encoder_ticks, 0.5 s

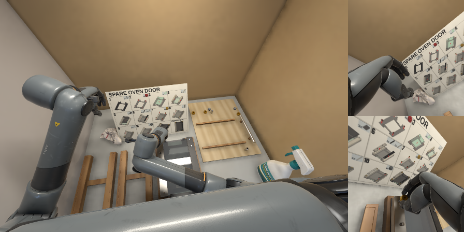R joints 8 4 -61 96 -29 -97 90, 421 25 71, 0 -1 -100, 86 -50 1, 14, tips 17 30 123, 25 62 125, 6 61 125, -14 43 56. L joints 7 31 -10 135 20 -97 29, 499 242 284, 0 0 -100, -100 1 0, 35, tips 17 -21 123, 26 -72 125, 6 -73 125, -13 -40 66. Torso joints 797. Base. Camera 122 -10 711, 57 -8 -82, -14 -99 0
2137,2096,1353,3137,1720,945,3071,14,17,30,123,25,62,125,6,61,125,-14,43,56,2132,2396,1937,3580,2272,941,2380,35,17,-21,123,26,-72,125,6,-73,125,-13,-40,66,797,0,0,2048

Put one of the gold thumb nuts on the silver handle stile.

2137,2095,1352,3117,1720,961,3081,0,19,38,121,25,59,124,6,56,123,-14,43,56,2133,2396,1937,3579,2272,941,2380,35,17,-21,123,26,-73,124,6,-73,124,-13,-40,66,797,0,0,2048
